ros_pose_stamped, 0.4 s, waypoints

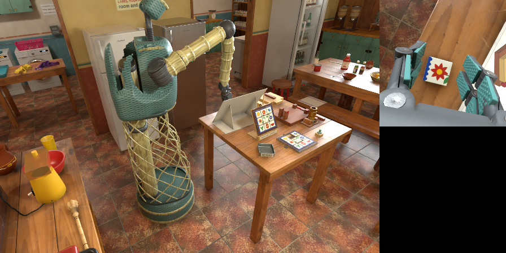R 674 93 66, 36 20 -91, 46 -89 -1, 64. Base. Camera -66 -1597 1001, 18 83 -53, 97 -24 -5
pose: {position: {x: 0.6740, y: 0.0931, z: 0.0656}, orientation: {x: -0.949, y: -0.231, z: -0.205, w: 0.055}}
gripper: {position: 0.0636}
base: {forward: 0.0000, left: 0.0000, turn_left: 0.000}

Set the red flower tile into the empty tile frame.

pose: {position: {x: 0.6741, y: 0.0929, z: 0.0343}, orientation: {x: -0.949, y: -0.231, z: -0.206, w: 0.055}}
